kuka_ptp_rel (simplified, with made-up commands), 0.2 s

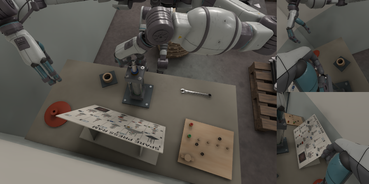R joints 135 69 -72 103 100 -78 -1, 718 -353 304, 0 0 -100, 80 60 0, 87, tips 21 4 153, 34 111 155, 10 111 155. L joints 134 38 -76 113 105 -67 -1, 617 -48 250, -2 0 -100, -20 98 0, 0, tips 24 -43 134, 28 -70 136, 9 -55 81. Torso joints 285. Base. Camera 999 88 789, -42 -13 -90, -16 98 -6

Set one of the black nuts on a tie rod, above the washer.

R: GRIP(86.7)
L: PTP_REL {A1 -0.33, A2 0.09, A3 -0.10, A4 0.22, A5 -0.34, A6 0.20, A7 0.01}
L: GRIP(0.2)
